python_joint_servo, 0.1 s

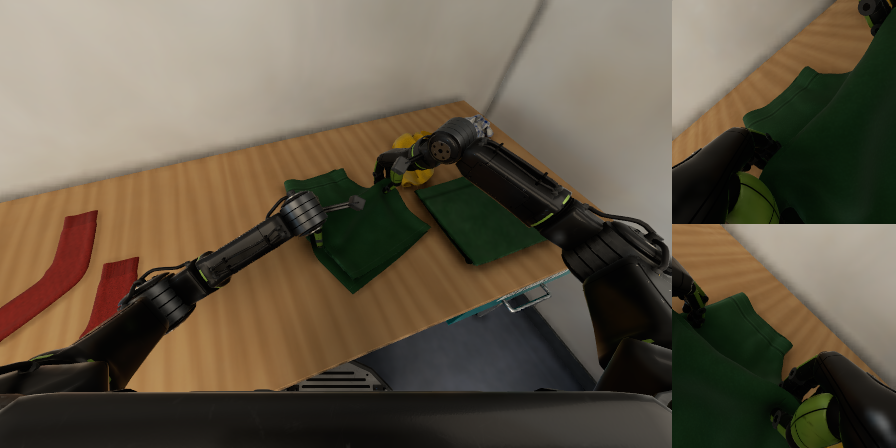R joints 58 38 -59 93 62 -64 12, 554 -129 906, -4 5 -100, 82 57 -1, 3, tips 18 43 122, 22 61 126, 5 60 125, -13 55 122, -27 56 109. L joints 38 18 -57 108 8 -97 71, 475 51 846, 2 -6 -100, -97 -22 0, 85, tips 15 4 125, 21 -96 126, 4 -97 125, -13 -97 122, -28 -98 106. Torso joints 429. Base. Head 0 54. Camera 96 -1 1388, 58 0 -81, 0 -100 0
right.servo_j([1.013, 0.669, -1.027, 1.616, 1.077, -1.110, 0.215])
right.gripper.move(0.003)
right.move_thumb(0.018, 0.043, 0.122)
right.move_index(0.022, 0.061, 0.126)
right.move_middle(0.005, 0.060, 0.125)
right.move_ring(-0.013, 0.055, 0.122)
right.move_little(-0.027, 0.056, 0.109)
left.servo_j([0.656, 0.321, -0.989, 1.884, 0.135, -1.688, 1.237])
left.gripper.move(0.085)
left.move_thumb(0.015, 0.004, 0.125)
left.move_index(0.021, -0.096, 0.126)
left.move_middle(0.004, -0.097, 0.125)
left.move_ring(-0.013, -0.097, 0.122)
left.move_little(-0.028, -0.098, 0.106)
torso.move(0.429)
base.move(0.000, 0.000, 0.000)
head.move(-0.001, 0.948)

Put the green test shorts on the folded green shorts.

right.servo_j([1.013, 0.669, -1.026, 1.616, 1.078, -1.110, 0.215])
right.gripper.move(0.000)
right.move_thumb(0.019, 0.066, 0.111)
right.move_index(0.020, 0.043, 0.119)
right.move_middle(0.005, 0.052, 0.121)
left.servo_j([0.667, 0.307, -0.980, 1.862, 0.160, -1.686, 1.223])
left.gripper.move(0.083)
left.move_thumb(0.015, 0.001, 0.125)
left.move_index(0.021, -0.096, 0.125)
left.move_middle(0.004, -0.096, 0.125)
left.move_ring(-0.013, -0.096, 0.122)
left.move_little(-0.028, -0.097, 0.106)
